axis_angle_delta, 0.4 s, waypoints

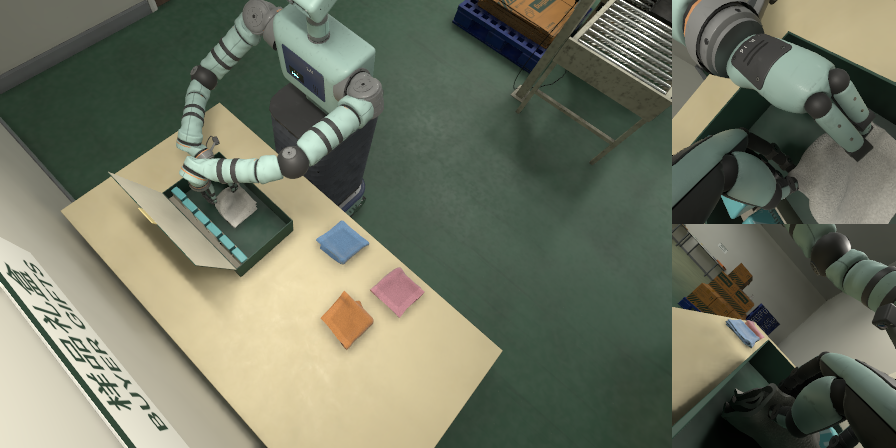R 484 35 80, 0 49 -87, 0 87 49, 4, tips 13 36 103, 18 52 106, 3 53 105. L 562 36 80, 0 50 -87, 0 87 50, 0, tips 14 -39 102, 21 -50 106, 3 -41 102. Base. Camera 769 684 1257, -34 -23 -91, -69 72 7

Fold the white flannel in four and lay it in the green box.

right position: 0.0 -2.2 -1.0; rotation: -1.00 -0.05 -0.01 6.7; gripper: 0.0; thumb: 0.3 2.2 -1.1; index: -0.1 -1.8 -0.8; middle: 0.1 -0.9 -0.4
left position: 0.1 -2.2 -1.1; rotation: -1.00 -0.03 0.00 6.7; thumb: 0.2 -2.0 -1.1; index: -0.4 2.1 -0.9; middle: 0.1 0.1 -0.1
base: 0.0 0.0 0.0
